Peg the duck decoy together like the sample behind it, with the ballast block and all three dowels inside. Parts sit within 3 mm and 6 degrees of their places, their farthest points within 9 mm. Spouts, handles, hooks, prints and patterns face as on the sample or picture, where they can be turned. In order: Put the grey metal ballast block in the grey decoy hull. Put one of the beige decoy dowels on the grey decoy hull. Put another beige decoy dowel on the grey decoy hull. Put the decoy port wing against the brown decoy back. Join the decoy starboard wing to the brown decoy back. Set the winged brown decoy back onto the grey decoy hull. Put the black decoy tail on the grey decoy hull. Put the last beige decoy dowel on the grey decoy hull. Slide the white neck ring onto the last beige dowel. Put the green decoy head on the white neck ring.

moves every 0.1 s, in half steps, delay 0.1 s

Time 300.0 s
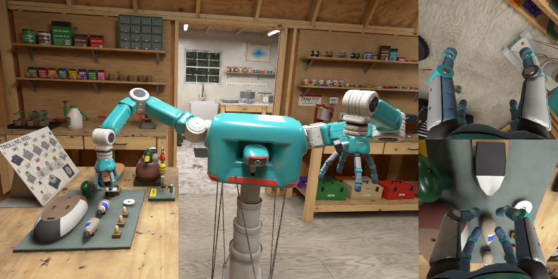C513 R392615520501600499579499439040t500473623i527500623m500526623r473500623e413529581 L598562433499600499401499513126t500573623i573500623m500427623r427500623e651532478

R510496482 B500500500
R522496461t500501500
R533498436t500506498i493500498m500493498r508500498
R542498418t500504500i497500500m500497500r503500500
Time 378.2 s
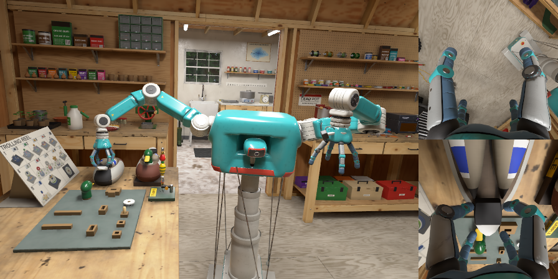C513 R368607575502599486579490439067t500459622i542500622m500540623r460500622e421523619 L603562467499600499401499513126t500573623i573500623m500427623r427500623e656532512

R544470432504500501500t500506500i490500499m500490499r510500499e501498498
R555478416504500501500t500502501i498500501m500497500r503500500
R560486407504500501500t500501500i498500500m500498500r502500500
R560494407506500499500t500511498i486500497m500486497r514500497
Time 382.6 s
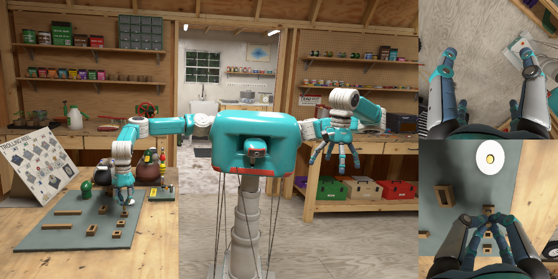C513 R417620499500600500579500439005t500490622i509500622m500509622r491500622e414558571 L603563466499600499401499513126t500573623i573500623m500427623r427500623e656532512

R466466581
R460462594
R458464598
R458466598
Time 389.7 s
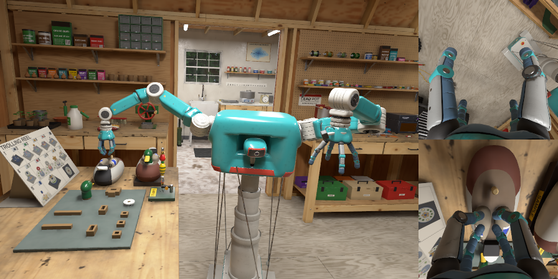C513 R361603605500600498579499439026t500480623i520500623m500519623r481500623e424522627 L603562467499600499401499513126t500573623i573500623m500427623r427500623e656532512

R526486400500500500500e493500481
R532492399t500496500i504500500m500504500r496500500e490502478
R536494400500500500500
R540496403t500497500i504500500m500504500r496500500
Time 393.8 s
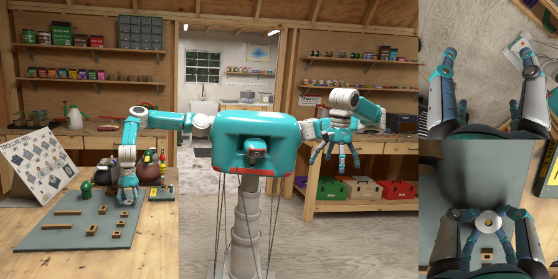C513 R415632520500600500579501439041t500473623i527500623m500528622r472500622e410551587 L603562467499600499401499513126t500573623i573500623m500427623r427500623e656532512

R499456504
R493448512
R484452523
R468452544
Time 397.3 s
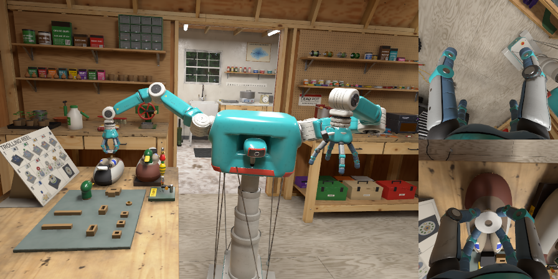C513 R362606622500600501579500439041t500473623i527500623m500528622r472500622e427523632 L603562467499600499401499513126t500573623i573500623m500427623r427500623e656532512

R500522500
R502518501
R499516502
R500516500e494512501
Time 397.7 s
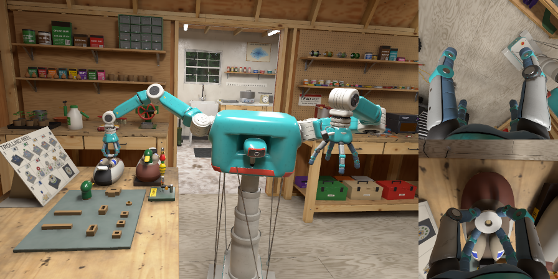C513 R362611622501600501579500439041t500473623i527500623m500528622r472500622e425525631 L603562467499600499401499513126t500573623i573500623m500427623r427500623e656532512

R500514500
R500506500r514499495
hold
hold
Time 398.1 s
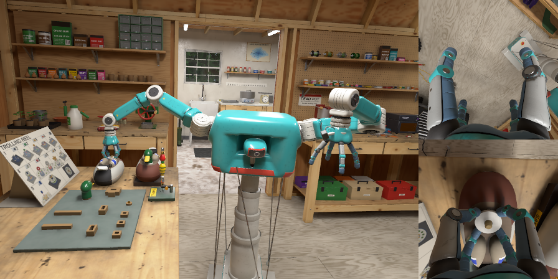C513 R362614622501600501579499439042t500472623i528500623m500528623r472500623e424526631 L603562467499600499401499513126t500573623i573500623m500427623r427500623e656532512

Rt500505498i492500497m500492497r507500498
Rt500499500i499500500m500499500r501500500
Rt500499500i501500500m500501500r499500500
Rt500498500i502500500m500503500r497500500
Rt500497500i503500500m500504500r496500500
Rt500497500i503500500
Ri503500500
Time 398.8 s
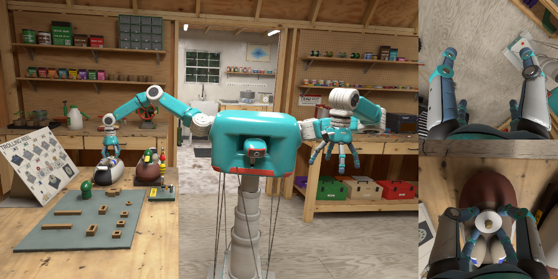C513 R362614622501600500579499439048t500469623i531500623m500531623r469500623e424526631 L603562467499600499401499513126t500573623i573500623m500427623r427500623e656532512

Rt500498500r498500500
Ri502500500m500501500
hold
Rt500499500
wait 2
R500478503
R500458500
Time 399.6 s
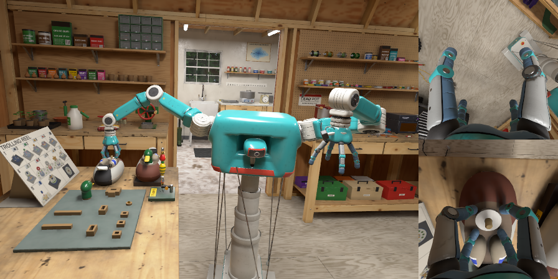C513 R362614622501600500579499439053t500466623i534500623m500533623r467500623e425526631 L603562467499600499401499513126t500573623i573500623m500427623r427500623e656532512

R500454487m500501500
R503462469t500499500i501500500r499500500
R503470437
R503472412m500501500r498500500
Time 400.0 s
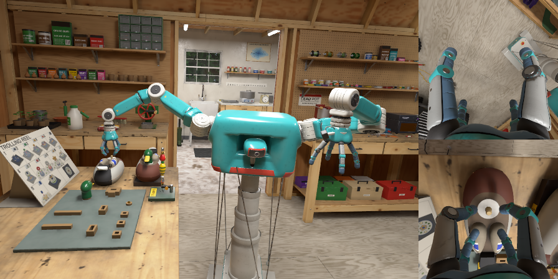C513 R362606619501600500579500439054t500466623i534500623m500534623r466500623e426523632 L603562467499600499401499513126t500573623i573500623m500427623r427500623e656532512

R503476396r499500500e485502474
R502480392t500499500i501500500m500502500r499500500
R503486390r499500500
R504490392t500498500i502500500
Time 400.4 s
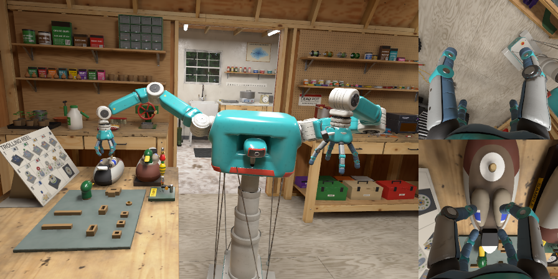C513 R363601595501600500579500439056t500465623i535500623m500535623r465500623e423523624 L603562467499600499401499513126t500573623i573500623m500427623r427500623e656532512

R503492390r499500500
R503494390m500501500r498500500
R503496390499502502500
R503500390t500499500i501500500m500502500
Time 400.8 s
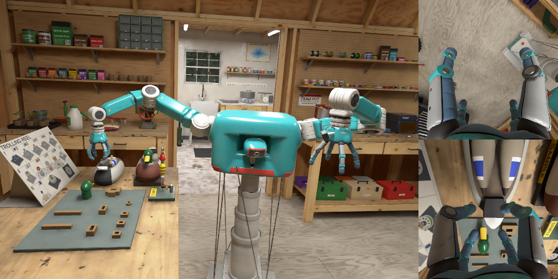C513 R363600574501600500579499439059t500463623i536500623m500536623r464500623e418527616 L603562467499600499401499513126t500573623i573500623m500427623r427500623e656532512

R503504390
R503510390t500499500i502500500r499500500
R502518392
R502524400i501500500
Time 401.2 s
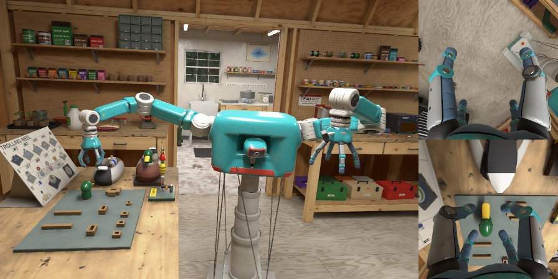C513 R364602547501600500578499438061t500463623i537500623m500538623r463500623e412540598 L603562467499600499401499513126t500573623i573500623m500427623r427500623e656532512

R503526424
R503524453e500520453
R501514477e502508473
R499504492
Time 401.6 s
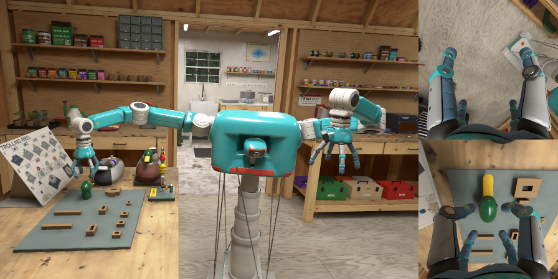C513 R365608533501600500578500438062t500462623i538500623m500538623r462500623e411546588 L603563467499600499401499513126t500573623i573500623m500427623r427500623e656532512

hold
R499498502
hold
R502498501
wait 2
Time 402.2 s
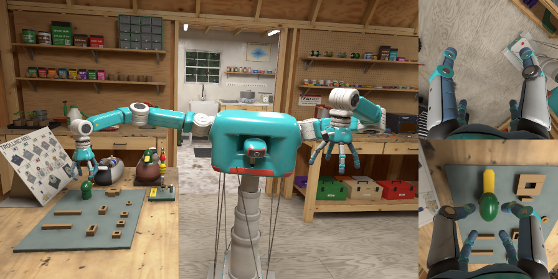C513 R365609532500600500578499438062t500462623i538500623m500538623r462500623e411546587 L603562467499600499401499513126t500573623i573500623m500427623r427500623e656532512

hold
R501512506
R502526507502500501500
R501538506502502501500
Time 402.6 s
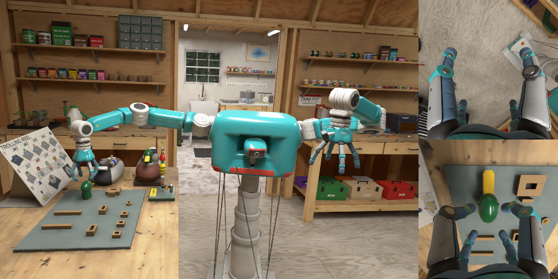C513 R365612532500600500578500438062t500462623i538500623m500538623r462500623e411547587 L603562467499600499401499513126t500573623i573500623m500427623r427500623e656532512

R500540503t500504500i496500500m500496500r504500500
R500534503i495500500
R502524501t500504500i495500500m500495500r505500500
Rt500504500i495500500m500496500r505500500
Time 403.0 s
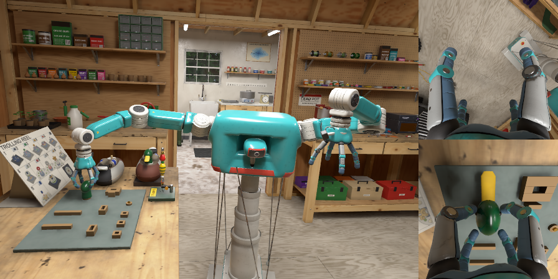C513 R365619533500600500578500437056t500466623i535500623m500535623r465500623e411549586 L603562467499600499401499513126t500573623i573500623m500427623r427500623e656532512

R500502503t500504500i496500500m500496500r504500500
Rt500503499i494500498m500495499r505500499
Rt500509497i485500495m500486496r514500496
Rt500515495i477500491m500478492r522500492
Rt500515495m500479492r522500492
Rr521500492
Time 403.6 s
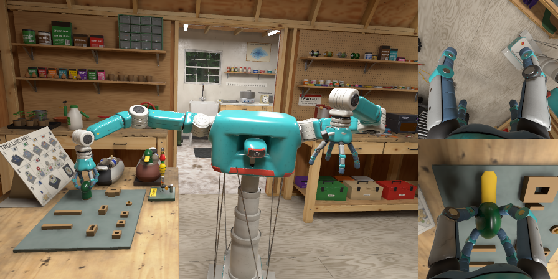C513 R365620533500600500578500437048t500469622i531500623m500530622r469500623e411550586 L603562467499600499401499513126t500573623i573500623m500427623r427500623e656532512

hold
hold
R500476500
R500456503
R498442514
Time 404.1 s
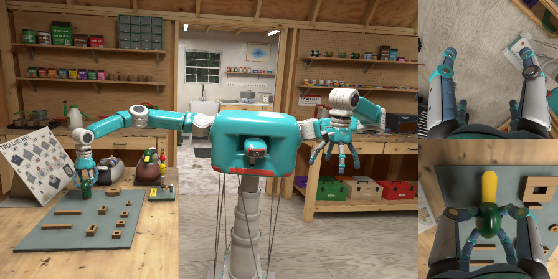C513 R365616533500600500578501437047t500470622i531500623m500530622r470500623e411548587 L603563467499600499401499513126t500573623i573500623m500427623r427500623e656532512

R497440531
R493432552
R490426568
R489428582
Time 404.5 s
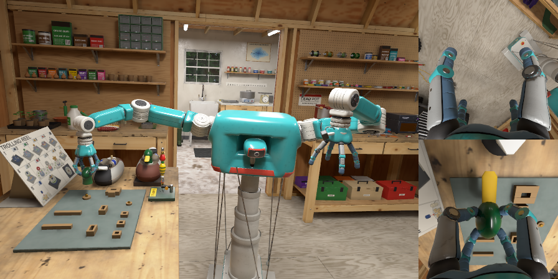C513 R363602542500600500578500437047t500470622i531500623m500530622r470500623e412541596 L603562467499600499401499513126t500573623i573500623m500427623r427500623e656532512

R488438589500498500500
R487452596
R487466596
R489478582499500502500
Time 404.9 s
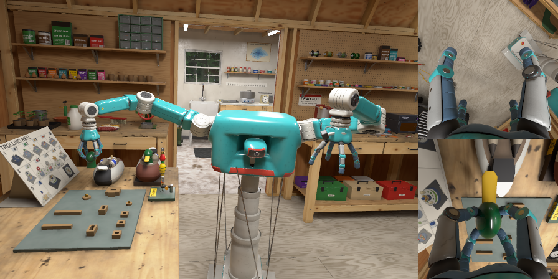C513 R361592562499600500578501438047t500470622i531500623m500530622r470500623e415532610 L603562467499600499401499513126t500573623i573500623m500427623r427500623e656532512

R493486559
R496492530500500500500
R498496509
hold
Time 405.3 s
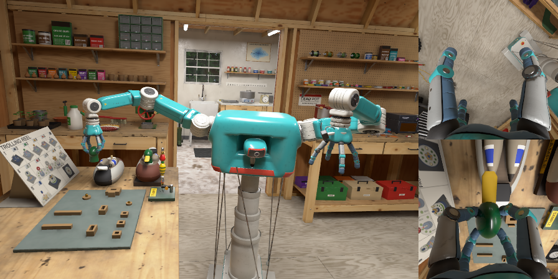C513 R359590570499600500578501438047t500470622i531500623m500530622r470500623e417529614 L603562467499600499401499513126t500573623i573500623m500427623r427500623e656532512

hold
R500498503 B499500500
B491500499
B478500499
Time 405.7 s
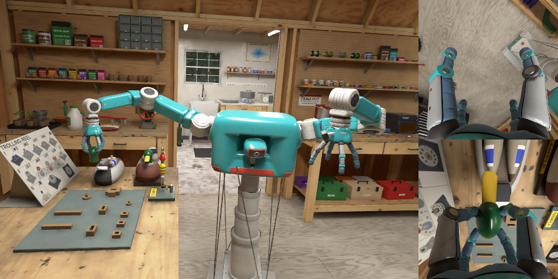C513 R359590570499600500578501438047t500470622i531500623m500530622r470500623e417529614 L603563467499600499401499513126t500573623i573500623m500427623r427500623e656532512

B464500497
B453500496
B447500495
B446500495
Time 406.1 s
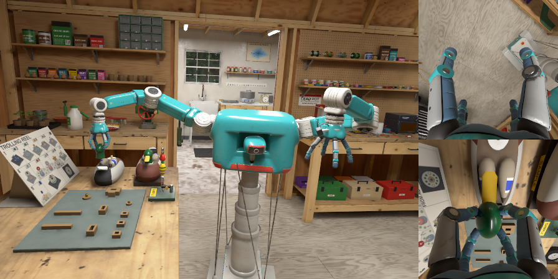C513 R362590591499600500578501438047t500470622i531500623m500530622r470500623e420529635 L605562487499600499401499513126t500573623i573500623m500427623r427500623e659532532

B451500495
B462500495
B476500496
hold
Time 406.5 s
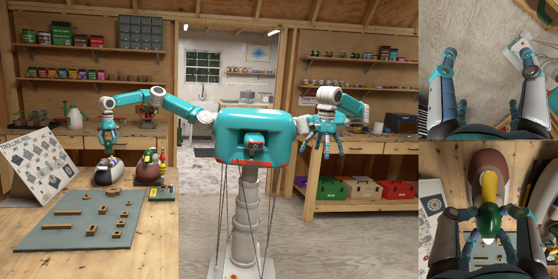C513 R364590610499600499578500437047t500470622i531500623m500530622r470500623e422529652 L606562504499600499401499514126t500573623i573500623m500427623r427500623e660532547

hold
hold
hold
hold
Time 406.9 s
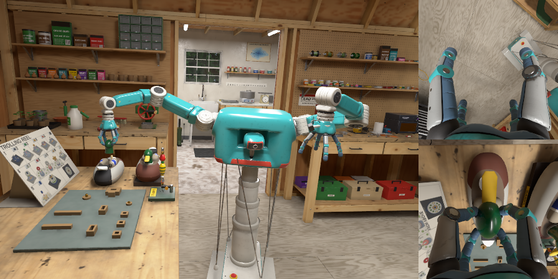C513 R364590610499600500577501437047t500470622i531500623m500530622r470500623e422529653 L606563502499600499401499514126t500573623i573500623m500427623r427500623e660532547

hold
hold
hold
R500496503
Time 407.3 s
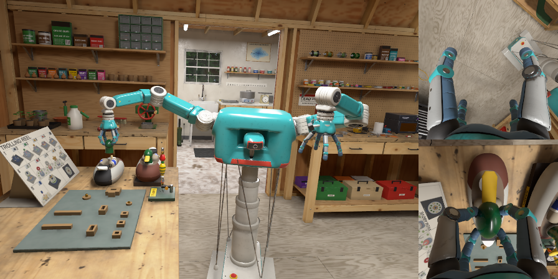C513 R364590610499600500577501437047t500470622i531500623m500530622r470500623e422529653 L606563502499600499401499514126t500573623i573500623m500427623r427500623e660532547

Rm501480492
R501498506m501480492 B500500500
R497502519m501480492
R496506536500498500500m501480492
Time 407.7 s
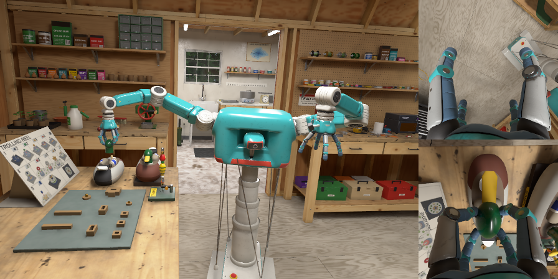C513 R363591612499600500577501437047t500470622i531500623m500530622r470500623e423528654 L606563502499600499401499514126t500573623i573500623m500427623r427500623e660532547

R493510549499496502500m501480492
R495510553m501480492
R497506541m502480492
R497502529498498499500m502480492
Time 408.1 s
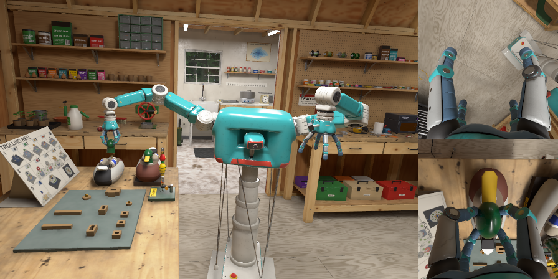C513 R362593621498600499579501438047t500470622i531500623m500530622r470500623e425526657 L606562503499600499401499514126t500573623i573500623m500427623r427500623e660532547

R498500514m502480492
R498498506500500500500m502480492
R500498503m502480492
Rm502480492
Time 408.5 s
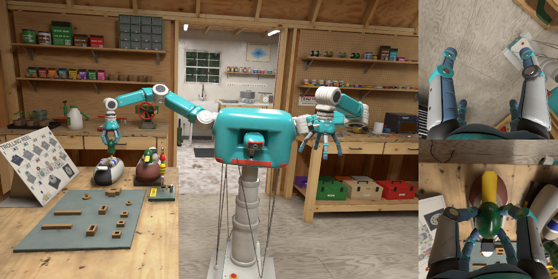C513 R362593623499600499579500439047t500470622i531500623m500530622r470500623e425526658 L606562503499600499401499514126t500573623i573500623m500427623r427500623e660532547

Rm502480492
Rm502480492
Rm502480492
Rm502480492
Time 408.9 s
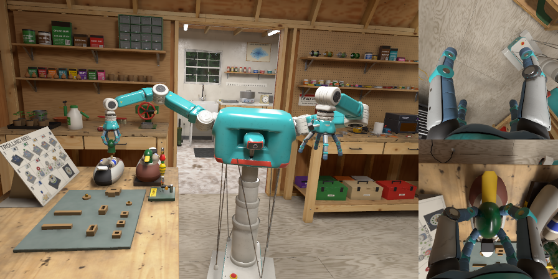C513 R362593623499600499579500439047t500470622i531500623m500530622r470500623e425526658 L606562503499600499401499514126t500573623i573500623m500427623r427500623e660532547

Rm502480492
Rm502480492
R500502500t500520491i469499485m502471486r530499485
R498514499t500531482i457500471m501458472r542500471
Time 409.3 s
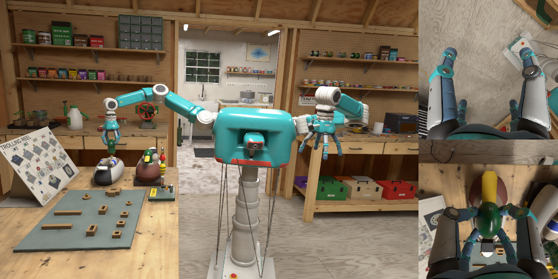C513 R362594623499600499579500439046t500470622i531500622m500530622r470500622e425526658 L606562503499600499401499514126t500573623i573500623m500427623r427500623e660532547

R497522500t500532481i455500469m501457470r543500469
R499522502t500531482m501457470
R500518500499500502500m501457470
R500516500m501457470
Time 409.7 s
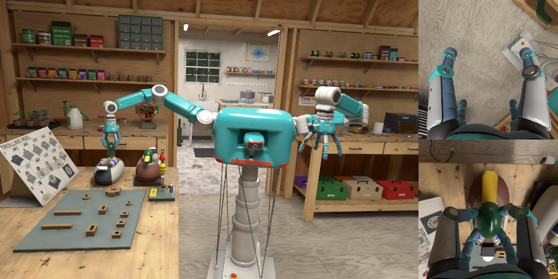C513 R362598623499600499579500439044t500471621i531500622m500529622r471500622e424527657 L606562503499600499401499514126t500573623i573500623m500427623r427500623e660532547

R502512501m502457470
Rm502457470
Rt500530483m502457470
Rm502457470
Rm502457470
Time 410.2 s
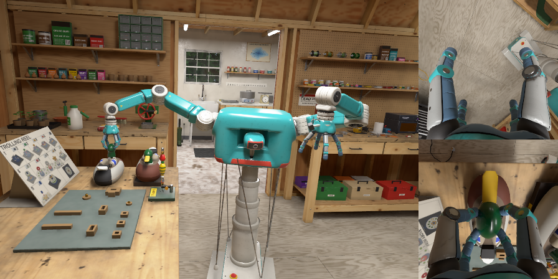C513 R362600623498600499579501438044t500471621i531500622m500529622r471500622e424527657 L606562503499600499401499514126t500573623i573500623m500427623r427500623e660532547

R500506500m502457470
R500514500m502457470
R500524500m502457470
R498532499m502457470
R498538499
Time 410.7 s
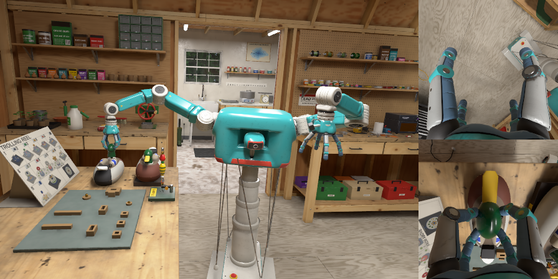C513 R362601623498600498579501438044t500471621i531500622m500529622r471500622e424527656 L607563503499600499401499514126t500573623i573500623m500427623r427500623e660532547

R498536499
R500532500
R500530500
hold
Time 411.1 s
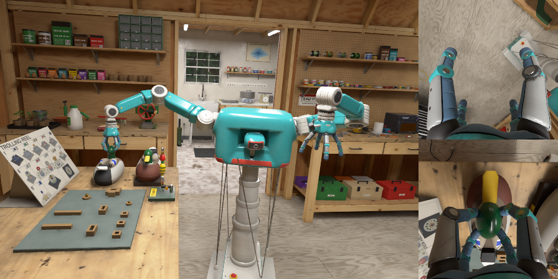C513 R362603623497600498579501438044t500471621i531500622m500529621r471500622e423528656 L607563503499600499401499514126t500573623i573500623m500427623r427500623e660532547

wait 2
R500514500t500520491i469500486m500471486r529500486
R500500500t500504499i494500499m500494499r506500499
R500498500t500499500i501500500m500501500r499500500
R500498500t500498500i502500500m500502500r498500500
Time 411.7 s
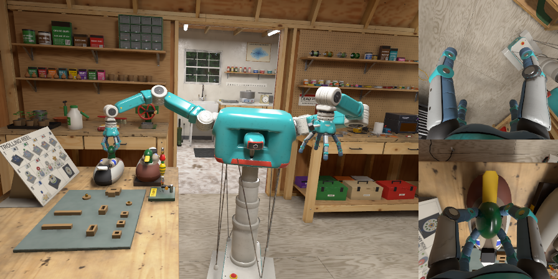C513 R362603623498600499579501438046t500471621i532500622m500530622r471500622e424528656 L606563503499600499401499514126t500573623i573500623m500427623r427500623e660532547

R500498500500500500500t500497500i502500500m500502500r497500500
Ri502500500m500502500
Rt500498500m500502500r498500500
Rt500499500
hold
Rt500498500i501500500m500502500r497500500
Rt500497501i502500501m500503501r497500501
Rr497500501
Rt500498501
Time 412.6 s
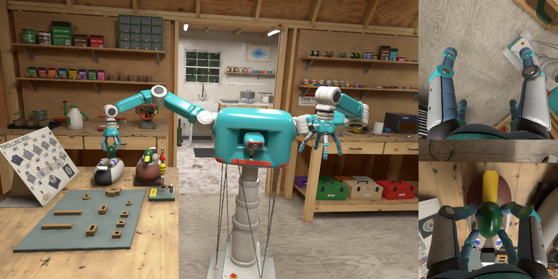C513 R362603623498600499579501439059t500463622i537500623m500537623r464500623e424528656 L606562503499600499401499514126t500573623i573500623m500427623r427500623e660532547

hold
R502496501m500501500r499500500
R500478503
R502456501
R504436501
R513424503e515484520
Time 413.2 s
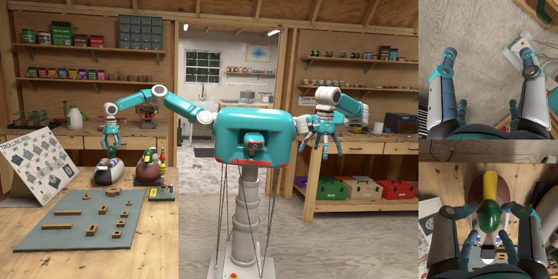C513 R362598623498600499579501438061t500463623i537500623m500537623r463500623e424527657 L606562503499600499401499514126t500573623i573500623m500427623r427500623e660532547

R532418506e524476533
R550420505e532470540
R552442507
R544466503
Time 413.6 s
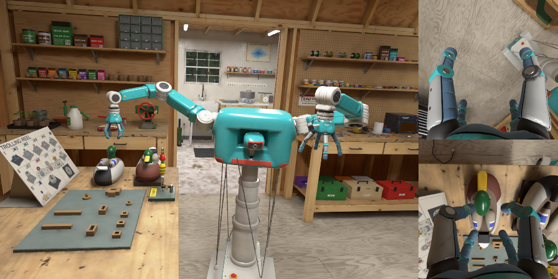C513 R369580623498600499579501438061t500463623i537500623m500537623r463500623e431520665 L606562503499600499401499514126t500573623i573500623m500427623r427500623e660532547

R526486503
R509494502
hold
hold
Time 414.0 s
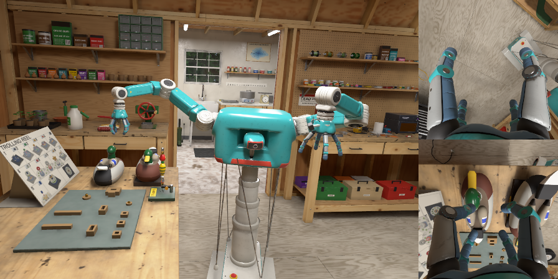C513 R374578624498600499579501438061t500463623i537500623m500537623r463500623e433518667 L606562503499600499401499514126t500573623i573500623m500427623r427500623e660532547

hold
hold
hold
hold
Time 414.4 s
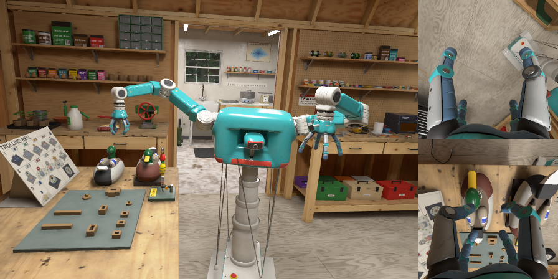C513 R374578624498600499579501438061t500463623i537500623m500537623r463500623e433518667 L606562503499600499401499514126t500573623i573500623m500427623r427500623e660532547

hold
hold
hold
hold
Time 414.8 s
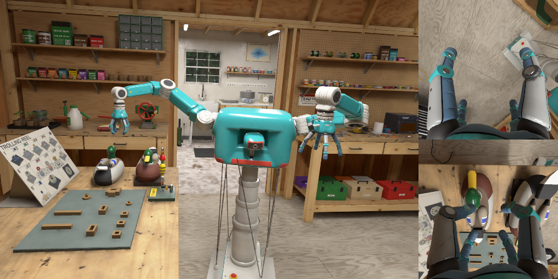C513 R374578624498600499579501438061t500463623i537500623m500537623r463500623e433518667 L606562503499600499401499514126t500573623i573500623m500427623r427500623e660532547

done
